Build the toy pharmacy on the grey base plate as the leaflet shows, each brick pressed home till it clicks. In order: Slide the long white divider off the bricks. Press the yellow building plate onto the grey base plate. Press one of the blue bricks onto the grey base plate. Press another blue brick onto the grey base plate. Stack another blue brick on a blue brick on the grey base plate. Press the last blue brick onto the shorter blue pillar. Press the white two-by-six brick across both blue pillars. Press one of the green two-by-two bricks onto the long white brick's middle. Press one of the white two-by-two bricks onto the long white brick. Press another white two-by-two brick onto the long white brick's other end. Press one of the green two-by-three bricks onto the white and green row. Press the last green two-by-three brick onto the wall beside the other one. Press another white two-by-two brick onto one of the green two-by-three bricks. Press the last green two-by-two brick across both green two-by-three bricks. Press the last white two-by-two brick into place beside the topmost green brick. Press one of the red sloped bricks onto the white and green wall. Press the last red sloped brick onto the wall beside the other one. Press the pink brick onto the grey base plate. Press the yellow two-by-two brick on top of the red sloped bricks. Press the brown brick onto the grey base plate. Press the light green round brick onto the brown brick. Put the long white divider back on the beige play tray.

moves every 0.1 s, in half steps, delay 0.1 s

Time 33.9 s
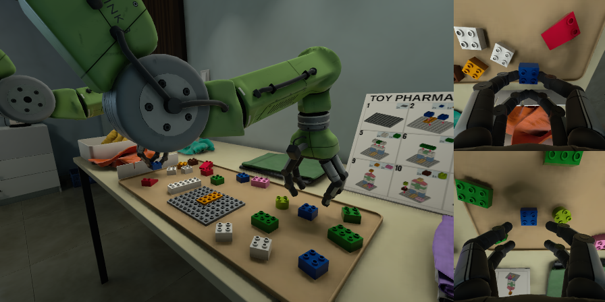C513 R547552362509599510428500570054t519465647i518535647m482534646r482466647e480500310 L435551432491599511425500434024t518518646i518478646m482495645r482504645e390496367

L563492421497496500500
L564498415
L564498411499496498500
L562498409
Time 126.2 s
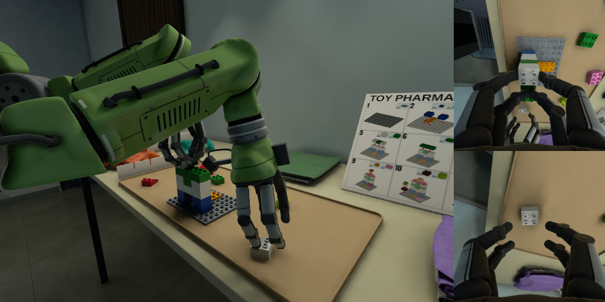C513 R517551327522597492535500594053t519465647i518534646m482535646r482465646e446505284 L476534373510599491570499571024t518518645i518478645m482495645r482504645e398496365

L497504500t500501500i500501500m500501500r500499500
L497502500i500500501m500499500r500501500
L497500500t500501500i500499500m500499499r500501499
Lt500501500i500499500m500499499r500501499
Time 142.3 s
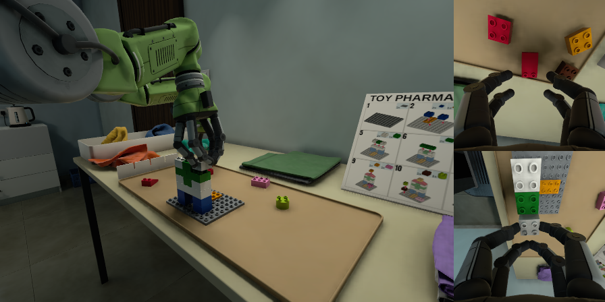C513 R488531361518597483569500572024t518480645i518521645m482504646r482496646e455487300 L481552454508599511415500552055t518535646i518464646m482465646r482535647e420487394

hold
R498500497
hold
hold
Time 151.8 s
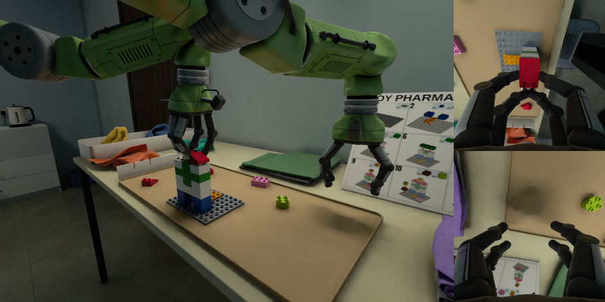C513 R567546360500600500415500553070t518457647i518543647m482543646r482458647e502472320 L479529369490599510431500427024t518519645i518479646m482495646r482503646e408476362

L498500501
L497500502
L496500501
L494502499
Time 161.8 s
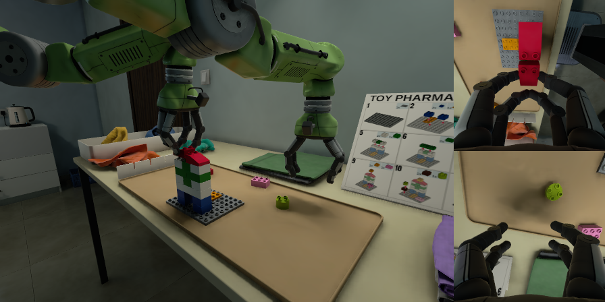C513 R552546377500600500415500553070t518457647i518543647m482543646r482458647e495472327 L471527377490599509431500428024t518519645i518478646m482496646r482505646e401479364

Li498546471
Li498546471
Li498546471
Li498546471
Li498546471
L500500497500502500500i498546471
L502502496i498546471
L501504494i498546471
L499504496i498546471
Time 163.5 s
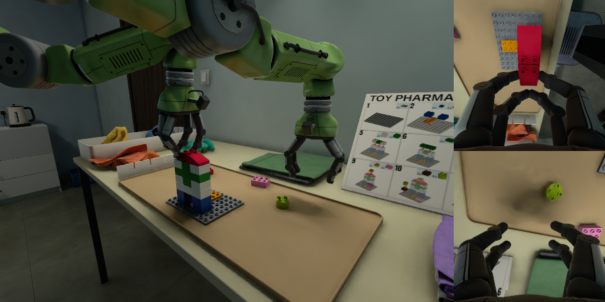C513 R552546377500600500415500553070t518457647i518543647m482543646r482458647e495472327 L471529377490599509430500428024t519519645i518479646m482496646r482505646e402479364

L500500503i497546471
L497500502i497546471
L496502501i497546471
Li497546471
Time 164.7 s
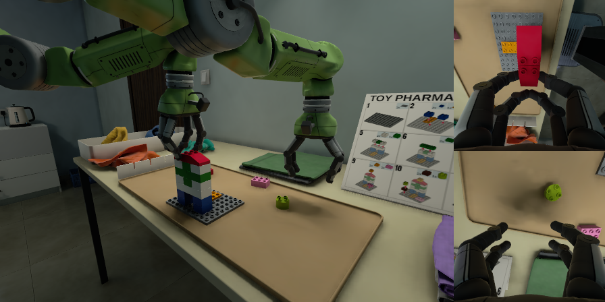C513 R552546377500600500415500553070t518457647i518543647m482543646r482458647e495472327 L472530377492599509430500428024t518519645i518479645m482496646r482505646e402480364

hold
L496512498t500482493i500526490m500525485r500475485
L496506498t500499500i500501500m500501500r500499500
L497502500t500501500i500500501m500499500r500501500
Lt500501500i500499500m500499500r500501500
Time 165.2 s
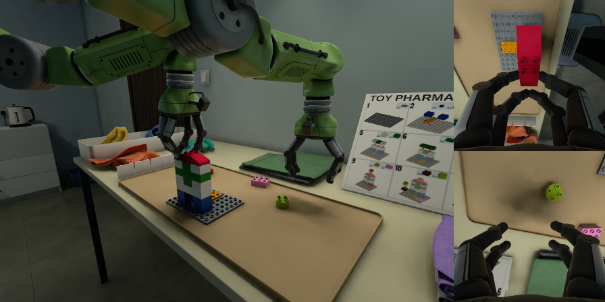C513 R552546377500600500415500553070t518457647i518543647m482543646r482458647e495472327 L472530377491599509430500428028t518521646i518477646m482494647r482507647e402480364

L496500498t500501500i500499500m500499499r500501499
L496498498t500502499i500498499m500499499r500502499
R490498507502500499500 L497488500t500509500i500491500m500488500r500512500
R482498516503500498500 L497476502t500515501i500484500m500477500r500523500
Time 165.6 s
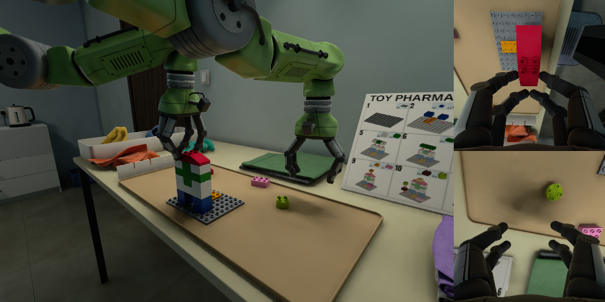C513 R552546378500600500415500553070t518457647i518543647m482543646r482458647e495473327 L471529377490599509430500428036t518525645i518474646m482490646r482511646e402479364

R467500532506500495500 L493464518500494500500t500514502i500486501m500475501r500524501
R453502547510500493500 L487460537500488500500t500507500i500493500
R437504563513500491500 L479474565500482500500t500501500i500500501m500491500
R429504575516500488500 L472494590500476500500t500497500i500503500
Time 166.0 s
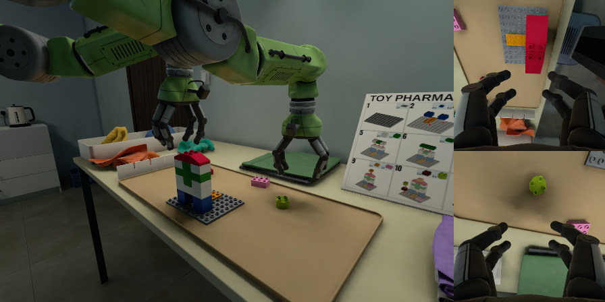C513 R543547387504600507415500553070t518457647i518543647m482543646r482458647e488477327 L469522384490599508436500423060t518538646i518461646m482467647r482534647e401475365

R427504579517498490500 L469518603501472502500i500504500
R430506574516498491500 L470534604503470500500
R441510561514500492500 L470544601503472500500
R454512546511500494500e482510503 L470544601502472499500e511532529
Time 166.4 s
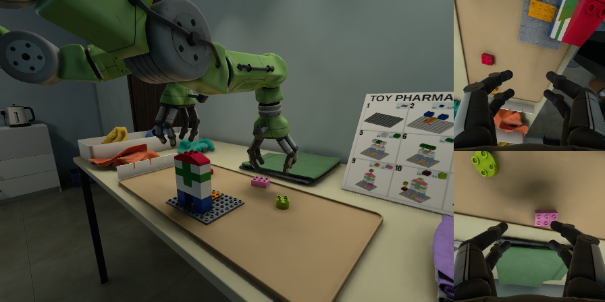C513 R529548403511598517415501553070t518457647i518543647m482543646r482458647e479482328 L463528406487599506453499412054t518535647i518465646m482465647r482534647e402478370

R473514527508500497500 L472544600502472499500
R487514512 L470546601503472500500
R495510504 L472546603503472500500
L472544603502472499500
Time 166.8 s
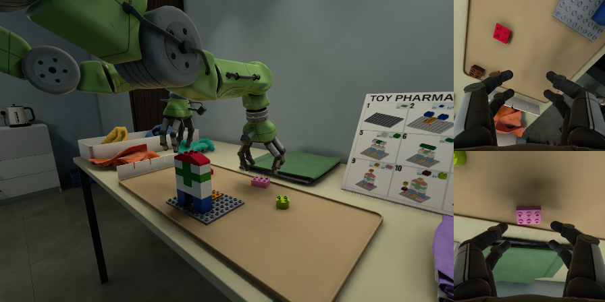C513 R526551407513597520415500553070t518457647i518543647m482543646r482458647e477482329 L457538427486599503472499404054t518535647i518465646m482465647r482534647e405483378

L474542599502472499500
L474542593504474499500
L477538577504478499500
L483534557503484500500
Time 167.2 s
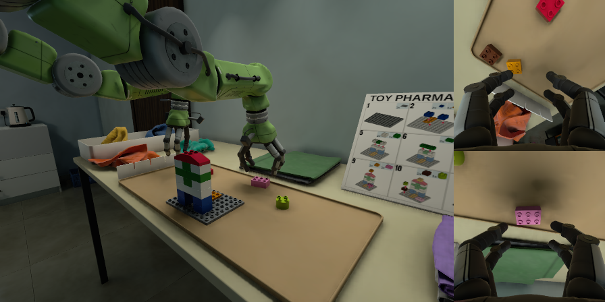C513 R526551407513597520415500553070t518457647i518543647m482543646r482458647e477483329 L452547446486599500491499400054t518535647i518465646m482465647r482534647e409484388

L491528534502490499500
L496520515
L500510503
L500502497503500500500
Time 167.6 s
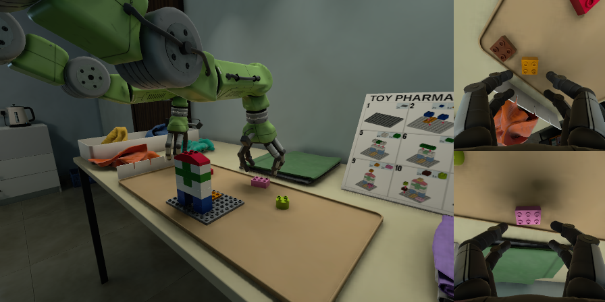C513 R526551407513597520415500553070t518457647i518543647m482543646r482458647e477483329 L450552452486599500495499400054t518535647i518465646m482465647r482534647e410485392

L500500497
R499498498
R499500498t500503500i500497500m500497500r500503500
R500512497t500505500i500495500m500495500r500505500
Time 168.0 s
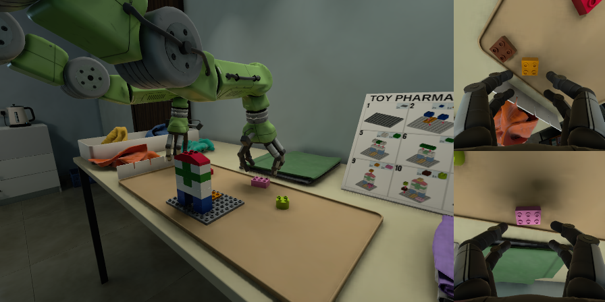C513 R526551407513597520415500553069t518458647i518543647m482542646r482458647e477483329 L451552451486599501495500400054t518535647i518465646m482465647r482534647e410485391

R499526496t500505500i500495500m500495500r500505500
R499530496t500505500i500495500m500495500r500505500
R499526496t500505500i500495500m500495500r500505500
R500516497t500505500i500495500m500495500r500505500
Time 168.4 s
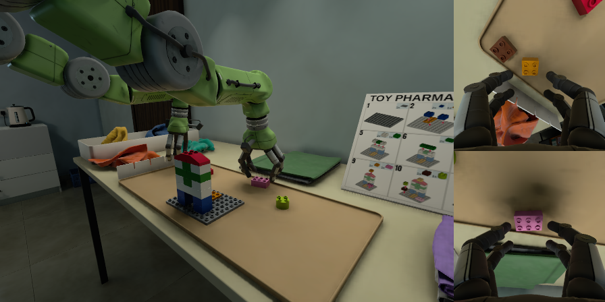C513 R526557407513597520415500553056t518464647i518537647m482536646r482464647e477484329 L451552452486599501495500400054t518535647i518465646m482465647r482534647e410485391

R499510498t500505500i500495500m500495500r500505500
Rt500505500i500495500m500495500r500505500
Rt500505500i500495500m500495500r500505500
Rt500505500i500495500m500495500r500505500
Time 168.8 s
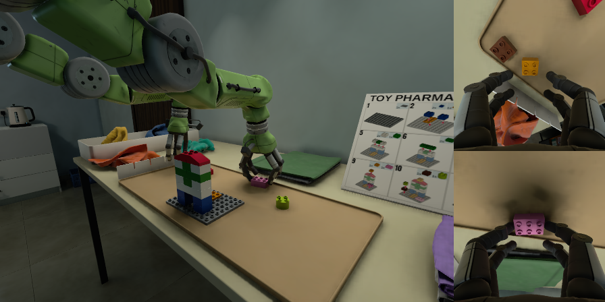C513 R526558407513597520415500553045t518470647i518532647m482530646r482470647e477484329 L451552451486599501495500400054t518535647i518465646m482465647r482534647e410485391

Rt500499500i500499500m500495500r500505500
Rt500499500m500495500r500505500
Rm500495500r500505500
Rm500495500r500505500
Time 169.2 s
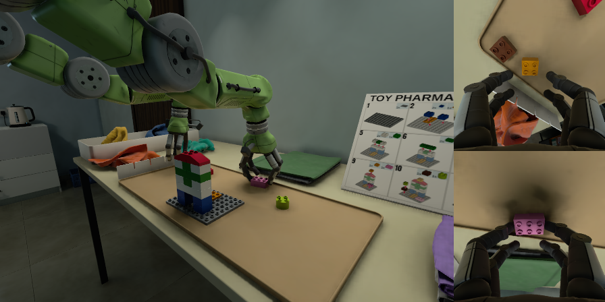C513 R526558407513597520415500553046t518469647i518531647m482524646r482476647e477484329 L451552451486599501495500400054t518535647i518465646m482465647r482534647e410485391

Rm500495500r500505500
Rm500495500r500505500
Rm500495500r500505500
Rm500495500r500505500
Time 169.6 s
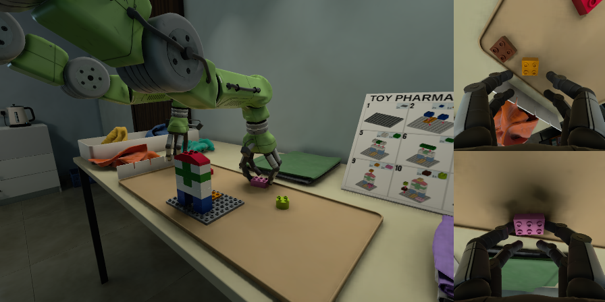C513 R526558407513597520415500553046t518469647i518531647m482518646r482482647e477484329 L451552452486599501495500400054t518535647i518465646m482465647r482534647e410485391

Rm500495500r500505500
Rm500495500r500505500
Rm500495500r500505500
Rm500495500r500505500
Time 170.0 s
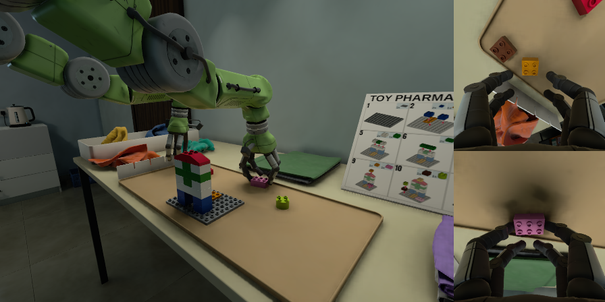C513 R526558407513597520415500553046t518469647i518531647m482513647r482487647e477484329 L451552452486599501495500400054t518535647i518465646m482465647r482534647e410485391

Rm500495500r500505500
Rm500495500r500506500
Rm500495500r500506500
Rt500507498i500490498m500492496r500508496
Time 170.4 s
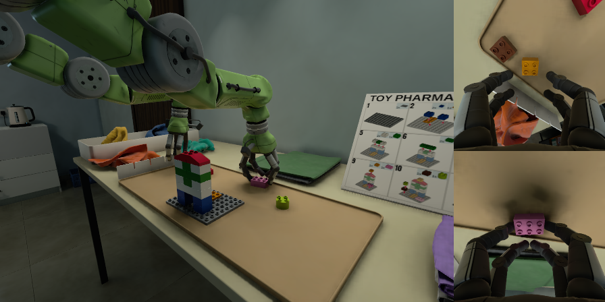C513 R526558407513597520415500553046t518469647i518531647m482507647r482493647e477484329 L451552452486599501495500400054t518535647i518465646m482465647r482534647e410485391

Rt500522493i500470490m500475485r500525484
Rt500533486i500455478m500461470r500538469
Rt500536483i500451473m500459465r500541465
Rt500536483i500450473m500459466r500541466
R499496498t500535484
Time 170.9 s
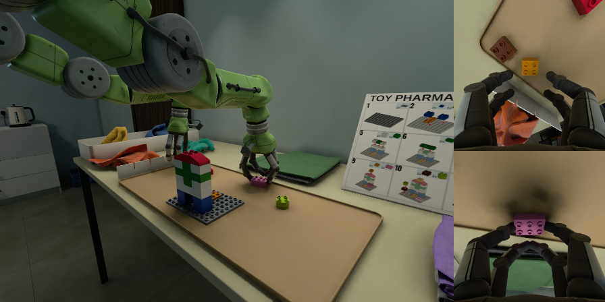C513 R526558407513597520415500553040t518473646i518529646m482505645r482496645e477484329 L451552452486599501495500400054t518535647i518465646m482465647r482534647e410485391

R499488498
R498480497502496499500
R494476495502486499500
R488478494500478500500
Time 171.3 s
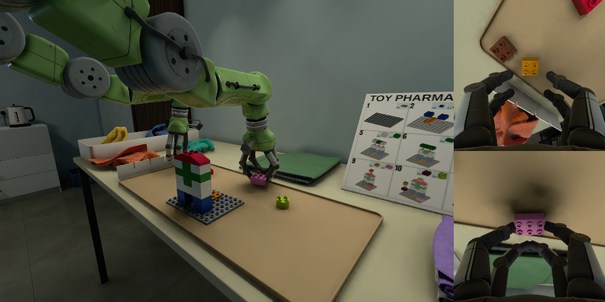C513 R525555407512597521413500549040t518473646i518529646m482505645r482496645e476484328 L451552452486599501495500400054t518535647i518465646m482465647r482534647e410485391

R482484493498470501500
R481488491500464500500
R480494490500460500500
R478496491500460500500
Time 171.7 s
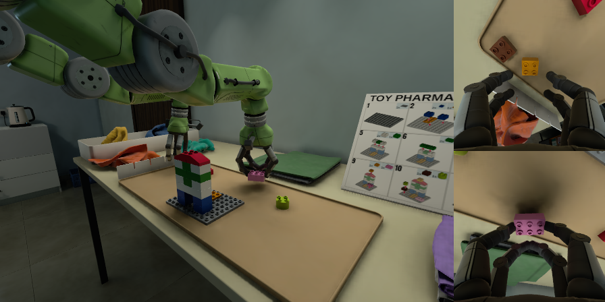C513 R521553405507597523404500527040t518473646i518529646m482505645r482496645e475484326 L451552452486599501495500400054t518535647i518465646m482465647r482534647e410485391

R480496493500460500500
R478498491500460500500
R478498491500460500500
R478496491501460502500
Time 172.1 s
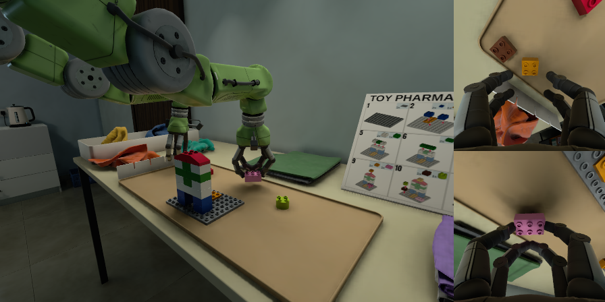C513 R517552404500597524400501498040t518473646i518529646m482505645r482496645e475485324 L451552451486599501495500400054t518535647i518465646m482465647r482534647e410485391

R478496491500460503500
R481498491500460500500
R480496493500460500500
R478498491500460500500
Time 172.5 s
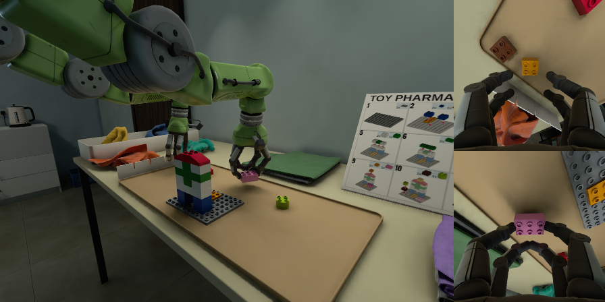C513 R513552403493597523405500469040t518473646i518529646m482505645r482496645e475484324 L451552451486599501495500400054t518535647i518465646m482465647r482534647e410485391

R480496493500462500500
R480496493500462500500
R480496493500460500500
R478498491500460500500
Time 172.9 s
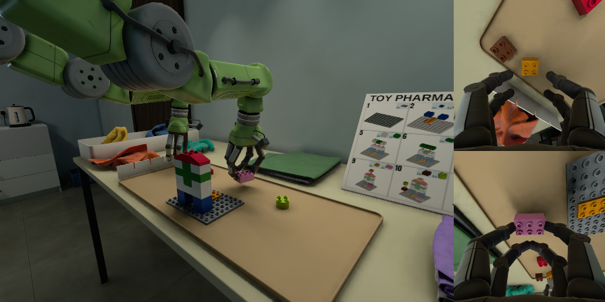C513 R508552401487597520417500444040t518473646i518529646m482505645r482496645e475483324 L451552451486599501495500400054t518535647i518465646m482465647r482534647e410485391

R478496491500460500500
R477496492500460500500
R478496494500460500500
R480498493500460500500
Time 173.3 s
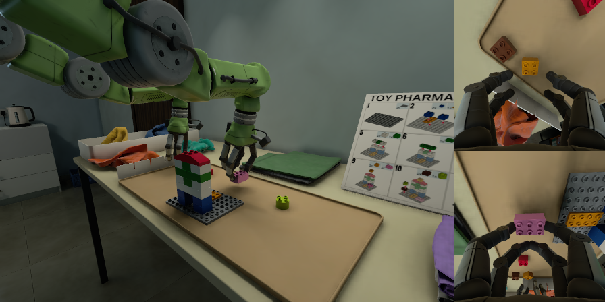C513 R503551400481597515437500422040t518473646i518529646m482505645r482496645e474482325 L451552451486599501495500400054t518535647i518465646m482465647r482534647e410485391

R480496493500460500500
R478498491498460501500e501484512
R478496491500460500500e501482512 Le501504502
R480496493500460500500
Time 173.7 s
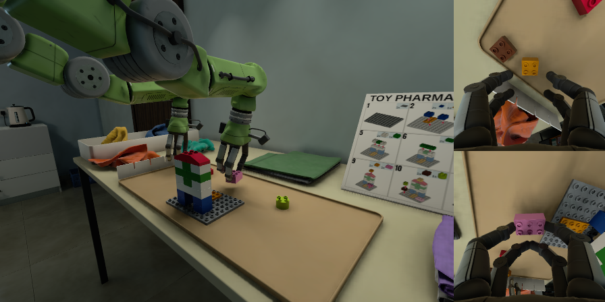C513 R499551399478597509462500408040t518473646i518529646m482505645r482496645e474479327 L451552452486599501495500400054t518535647i518465646m482465647r482534647e410485391

R477498492500462500500
R480496493500464500500
R486498495500476500500
hold
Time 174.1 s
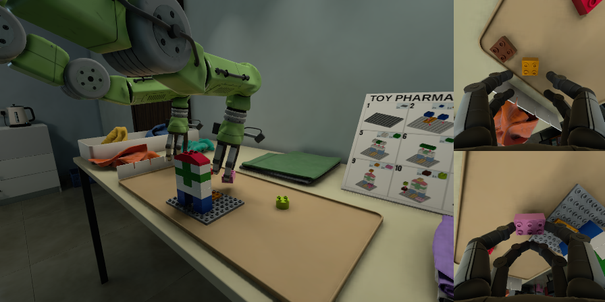C513 R495551397476597504485500401040t518473646i518529646m482505645r482496645e473478328 L451552452486599501495500400054t518535647i518465646m482465647r482534647e410485391

hold
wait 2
R499498496
R501498494
hold
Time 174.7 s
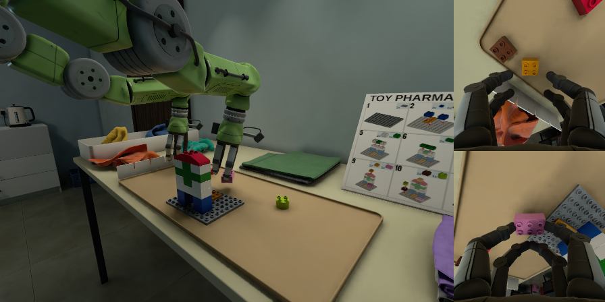C513 R495551397476597503486500401040t518473646i518529646m482505645r482496645e473478328 L451552452486599501495500400054t518535647i518465646m482465647r482534647e410485391

hold
hold
R492498496500484500500
R482498493500468500500
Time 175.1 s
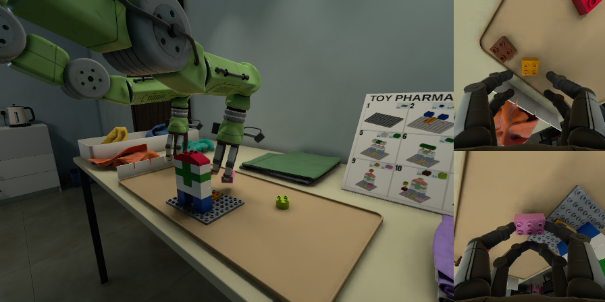C513 R495551397476597502489500401040t518473646i518529646m482505645r482496645e473477328 L451552451486599501495500400054t518535647i518465646m482465647r482534647e410485391

R477498492500460500500
R477496492500460500500
R478496494500460500500
R478496494500460500500
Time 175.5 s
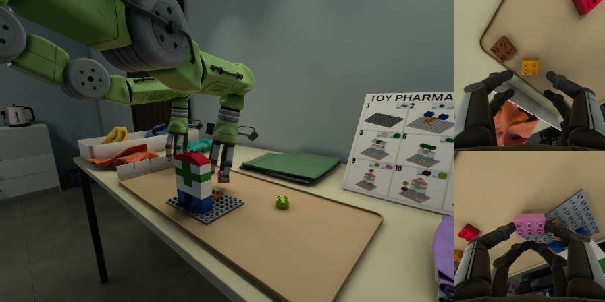C513 R490550396476597495518500402040t518473646i518529646m482505645r482496645e472476330 L451552452486599501495500400054t518535647i518465646m482465647r482534647e410485391

R478496491500460500500
R477496492500460500500
R478498491500460500500
R477498492500462500500
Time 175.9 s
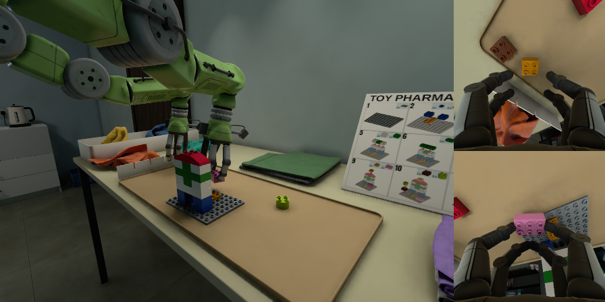C513 R486550394479597489546500411040t518473646i518529646m482505645r482496645e470474331 L451552452486599501495500400054t518535647i518465646m482465647r482534647e410485391

R476496491500462500500
R476496488500462500500
R475496486500468500500e486504495
R474500482498474501500e484510489
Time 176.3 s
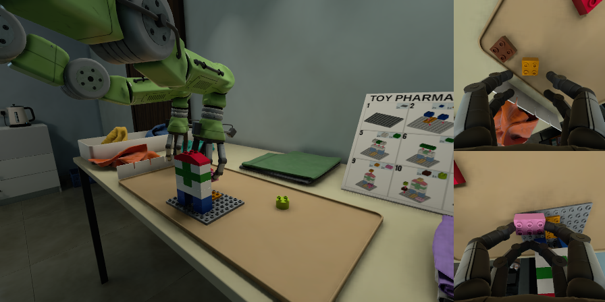C513 R481549392483597484567500426040t518473646i518529646m482505645r482496645e466473331 L451552452486599501495500400054t518535647i518465646m482465647r482534647e410485391

R473510477500484500500
R475522476501492502500
R485524483
R494518492
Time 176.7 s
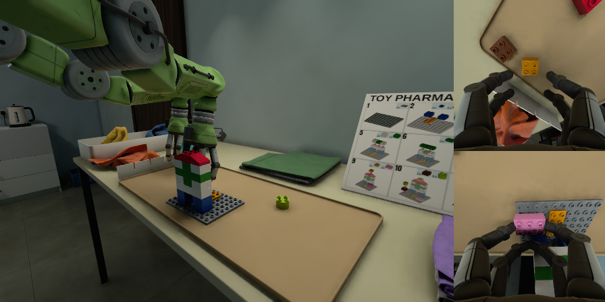C513 R477553388483597482573500432040t518473646i518529646m482505645r482496645e464477327 L450552451486599501495500400054t518535647i518465646m482465647r482534647e410486391

R499510498500500500500
R499506498
R500502500
hold
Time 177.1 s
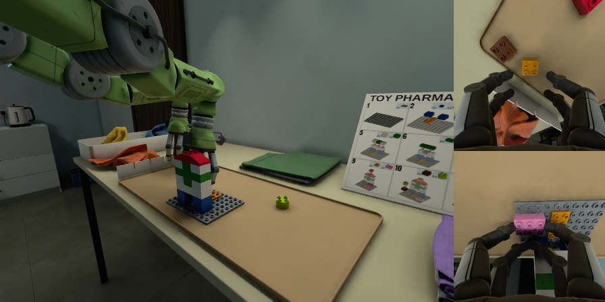C513 R477555389483597482573500432040t518473646i518529646m482505645r482496645e464477328 L451552452486599501495500400054t518535647i518465646m482465647r482534647e410486391

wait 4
Rt500534485i500450472
hold
hold
R498502497 L500510497t500495500i500505500m500505500r500495500
R498504497 L500524497
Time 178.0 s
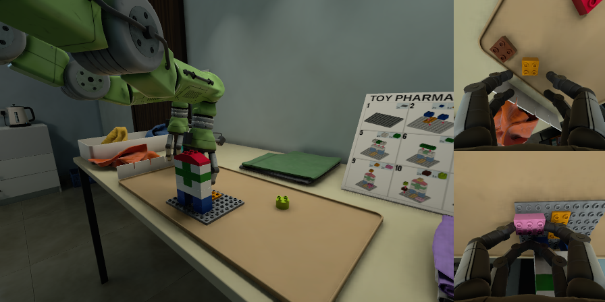C513 R476555388483597482573500432040t518473646i518529646m482505645r482496645e464477328 L451553452486599501495500400052t518534647i518466647m482466647r482534647e410486392

R498506497 L499530498t500495500i500505500m500505500r500495500
R499506498 L499526498t500495500i500505500m500505500r500494500
L499518498t500495500i500505500m500505500r500494500
R499502496 L499510498t500495500i500505500m500505500r500494500
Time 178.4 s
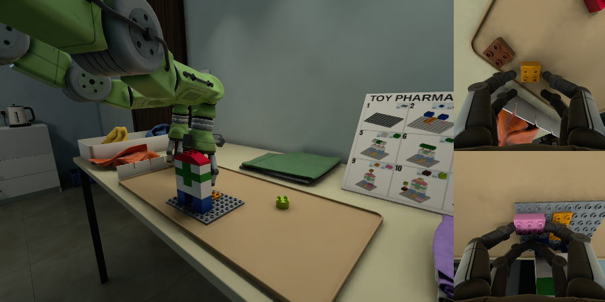C513 R476556389484597482573500432040t518473646i518529646m482505645r482496645e464478328 L451558452486599501495500400038t518527647i518472647m482472647r482527647e411487392

R501500494 Lt500495500i500505500m500505500r500494500
R502500496 Lt500495500i500505500m500505500r500494500
R502502499 Lt500495500i500505500m500505500r500494500
R500500500 Lt500499500i500501500m500505500r500494500
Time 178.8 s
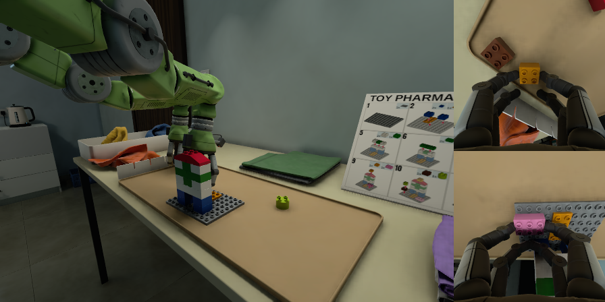C513 R476556389483597482573500432040t518473646i518529646m482505645r482496645e464478328 L450559452486599501495500400029t518522647i518477647m482478647r482520647e410487392

R497500500 L500498497i500500499m500505500r500494500
R496500498 Lm500505500r500494500
R498502497 Lm500505500r500494500
Li500500501m500505500r500494500
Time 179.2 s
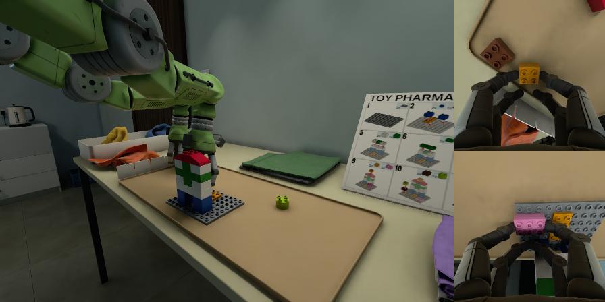C513 R476556389484597482573500432040t518473646i518529646m482505645r482496645e464478328 L451559452486599501495500400030t518522647i518476646m482484647r482513647e410487392

R499506496 Lm500505500r500494500
R500512497 Lm500506500r500494500
R500518497 Lm500506500r500495500
R499522496 Lm500506500
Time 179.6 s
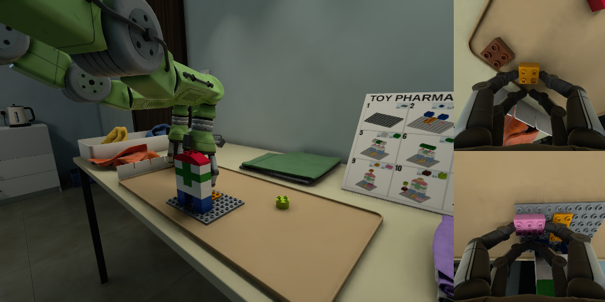C513 R476557389484597483573500432040t518473646i518529646m482505645r482496645e464478328 L450559451486599501495500400031t518522647i518475647m482490647r482506647e410487392

R499520496 Li500503499m500503499r500498499
R499522496t500535484i500451474 Lt500485495i500522492m500519490r500480489
Lt500473487i500539480m500534476r500464474
Lt500464480i500548470m500543464r500456462
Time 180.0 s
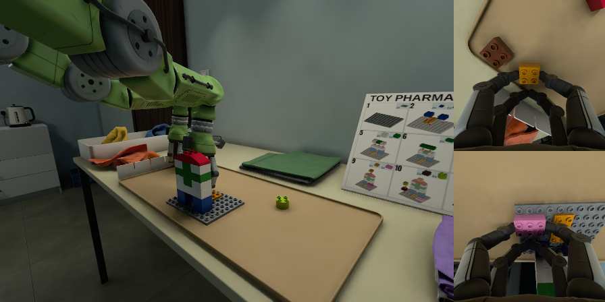C513 R476558389484597484573500431040t517474645i518530645m482505645r482496645e464479328 L450559451486599501495500400025t518520646i518478646m482494646r482503646e411487392

hold
Lt500466481m500542466
Lt500467481
hold
L503500500
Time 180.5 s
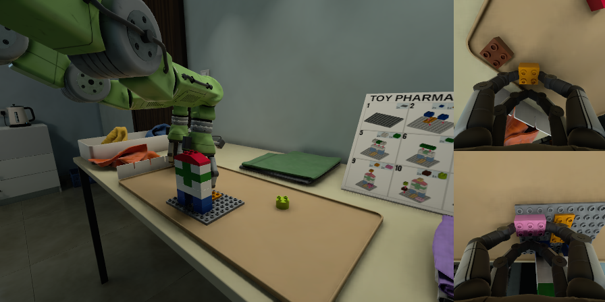C513 R476558389484597484573500431040t517474645i518530645m482505645r482496645e464479328 L450559451486599501495500400024t518519646i518478646m482494645r482503646e411487392

hold
L503500500
L503500500
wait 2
R501512494t501518494i500472491m500476486r500524486
R501504494t500499500i500499500m500499500r500501500
R499504496i500500501m500501500r500499500
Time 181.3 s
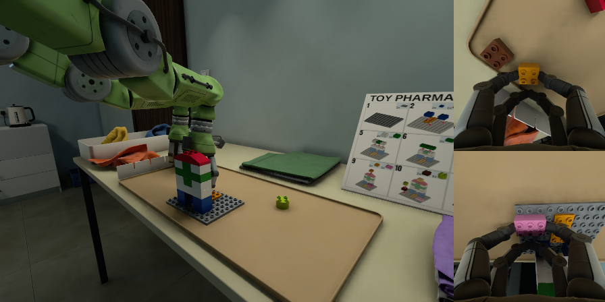C513 R476557389484597483573500431041t518473645i518530646m482505645r482495645e464479328 L451559451486599501495500400024t518519646i518478646m482494645r482503646e411487392

R499502496498498501500t500499500i500501500r500499499
Rt500499500i500501500m500501499r500499499
R499496496t500498500i500502500m500502499r500499499
R499488496t500491501i500508501m500513501r500488501
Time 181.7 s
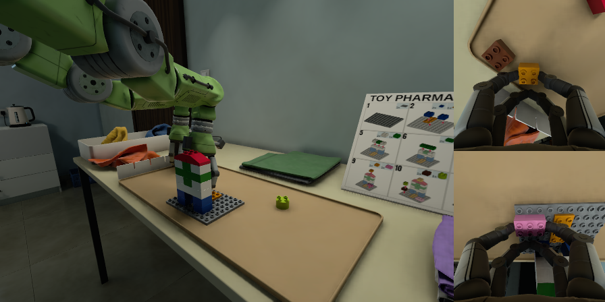C513 R476558389484597482573500432046t518470645i518533646m482508645r482493645e464479328 L451559452486599501495500400024t518519646i518478646m482494645r482503646e411487392

R502476499t501487501i500511500m500522501r500479501
R508456507t501491501i500507500m500523501r500475501
R517444513500502500500t501498500i500501500
R523444515500508500500t500503500i500498500m500509500
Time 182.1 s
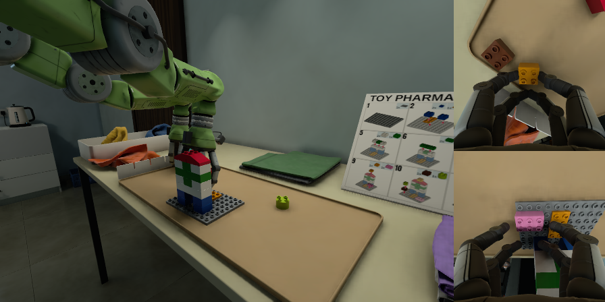C513 R477551390484597483573500432067t518459646i518542646m482529646r482471646e464475328 L451559452486599501495500400024t518519646i518478646m482494645r482503646e411487392

R530456510500516500500t500504500i500496500
R530462503502526499500t500504500i500496500
R527464493502534499500t500504500i500495500
R525464484500538497500t500502500
